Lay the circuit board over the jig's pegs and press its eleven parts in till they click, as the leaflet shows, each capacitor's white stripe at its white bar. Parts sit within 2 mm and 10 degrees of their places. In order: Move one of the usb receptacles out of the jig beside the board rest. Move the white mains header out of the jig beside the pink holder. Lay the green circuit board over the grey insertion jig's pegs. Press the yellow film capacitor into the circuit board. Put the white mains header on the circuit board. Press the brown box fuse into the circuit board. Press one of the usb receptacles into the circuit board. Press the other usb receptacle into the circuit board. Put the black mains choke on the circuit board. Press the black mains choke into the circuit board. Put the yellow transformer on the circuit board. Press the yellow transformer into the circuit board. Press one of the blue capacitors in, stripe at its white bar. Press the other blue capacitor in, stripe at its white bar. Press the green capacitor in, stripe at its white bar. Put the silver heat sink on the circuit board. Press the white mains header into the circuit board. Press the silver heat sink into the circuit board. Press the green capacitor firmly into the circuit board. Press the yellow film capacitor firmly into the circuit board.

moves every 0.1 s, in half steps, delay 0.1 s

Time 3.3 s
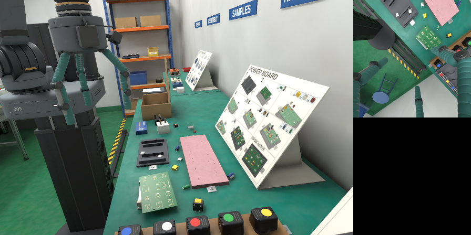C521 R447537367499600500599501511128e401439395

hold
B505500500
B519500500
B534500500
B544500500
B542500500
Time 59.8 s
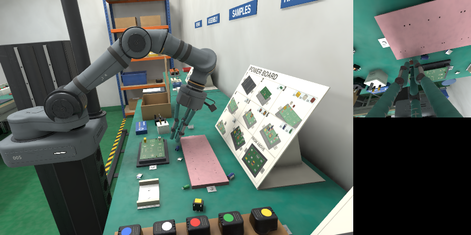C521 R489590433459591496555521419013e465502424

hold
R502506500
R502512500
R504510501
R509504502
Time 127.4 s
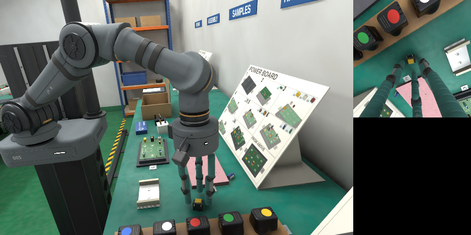C521 R503592356500600500406500467037e449500372

hold
hold
hold
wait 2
R498484500500502500500
R498468502500508500500
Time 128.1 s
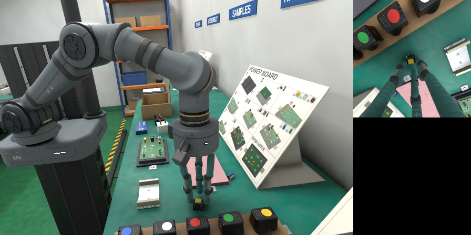C521 R503591356500600500405500468030e449500373

R501468504496530499500
R501482506491554498500
R503494507489568496500
R503498507491572494500
R503500506491574494500
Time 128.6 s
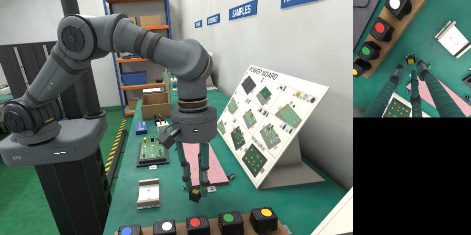C521 R504587357501600492401503515030e447496377

R501500506490576492500
R501500506490576490500
R502498508489574488500
R502500508489574486500
R503500507491574485500
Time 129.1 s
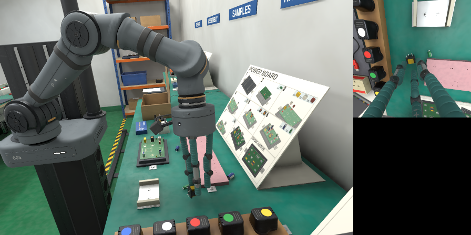C521 R504587359502598481434516574030e447494382

R503500507491574483500
R503498506490574482500
R501498506490572480500
R502500508492572477500e496504513
R502500508491572475500
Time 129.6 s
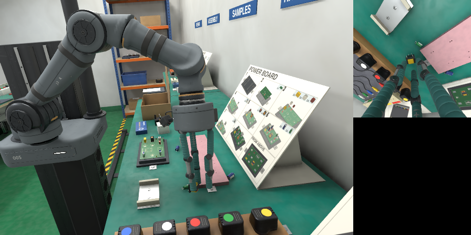C521 R505586361503595470499530595030e448494387

R503500506491572475500
R503500507493570473500
R503500507492570471500
R501498504492566471500
R501500506493558475500
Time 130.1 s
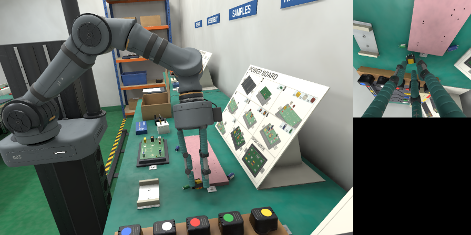C521 R506586362505592460563528572030e448495391

R501500506496544480500
R503500504497530484500
R500498500
R500500500500504498500
hold
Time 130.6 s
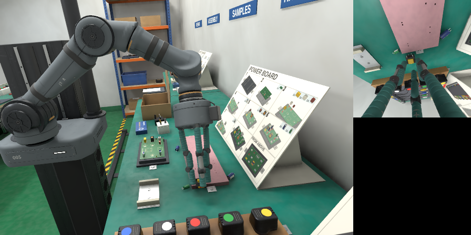C521 R506586363505590456581522554030e448496392

hold
R500506500
R500510498
R498508502
R497504507
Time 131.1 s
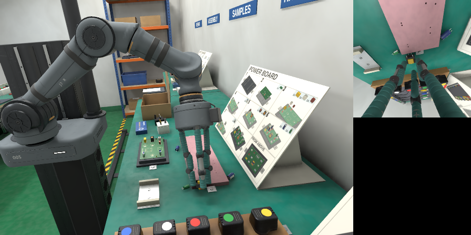C521 R506588363505590457581522554030e449496392

hold
R498500502
R499498504513502502500
R500496508525500503500
R499496506531500504500
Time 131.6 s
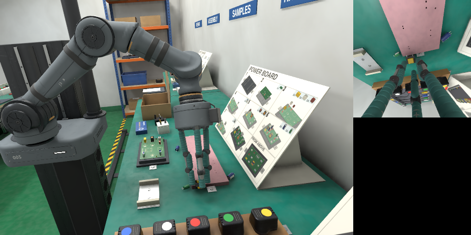C521 R505587365503593464581518555030e448496390

R500498508531500504500
R500500510531500502500
R500500512531500502500
R500502508531500502500
R500504508529498503500
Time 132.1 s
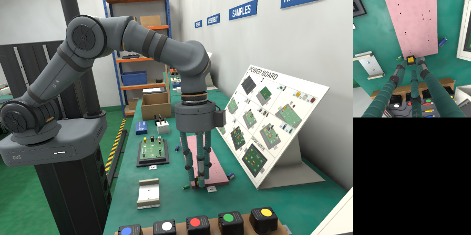C521 R505587367501600492581504559030e449497381

R499504506519500502500
hold
hold
R500488500
R502476498500500500492
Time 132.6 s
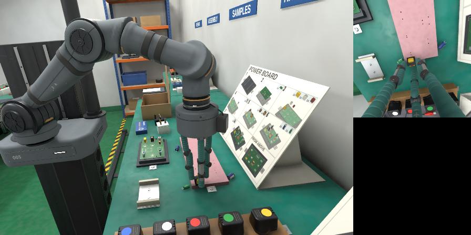C521 R505587368499600500581500559030e449498379

R501464496
R494458503500506502500
R473462530499528504504
R450474559498552509500
R434486578496568511500
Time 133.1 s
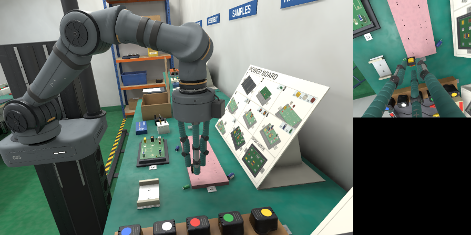C521 R500578374497600500591503542029e445492382

R427496583496578513500
R423502586495580515500
R425500586494578513500
R425500588492578514500
R423500588491580514500
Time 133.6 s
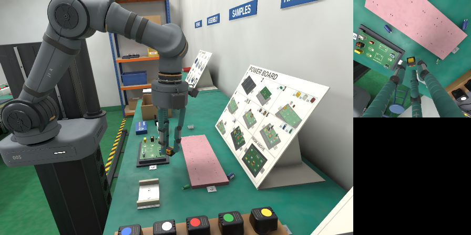C521 R481577396487599499595512471029e435483393

R427500585489578514500
R430502581486572513500
R442506568488560511500
R459512549491544508500
R477524527497526505500
